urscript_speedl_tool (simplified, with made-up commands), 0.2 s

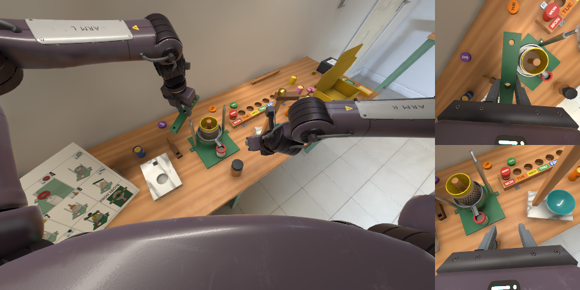R 145 470 320, -11 83 54, 98 0 20, 48. L -133 423 438, 1 99 14, 92 5 -39, 30. Base. Camera 656, 0 84 54, 100 0 0

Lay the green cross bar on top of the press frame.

right: speedl(in_tool([0.000, 0.002, 0.000, 0.00, 0.00, 0.00]), a=5)
right: rq_move(144)
left: speedl(in_tool([0.148, 0.179, -0.066, -0.05, 0.20, 1.21]), a=5)
left: rq_move(205)
set_base([0.000, 0.000, 0.00])
